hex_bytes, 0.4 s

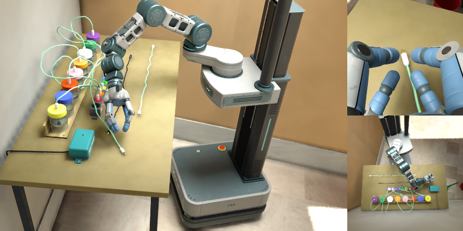R -144 963 1156, 20 62 -76, -81 54 23, 30, tips 0 -24 157, 24 0 158, 0 25 158, -25 0 157. Base. Camera 1049, 4 61 79, 100 -6 0

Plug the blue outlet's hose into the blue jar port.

7FC8378A182D80E83ECF1800800800800800800800800800800800800800800800
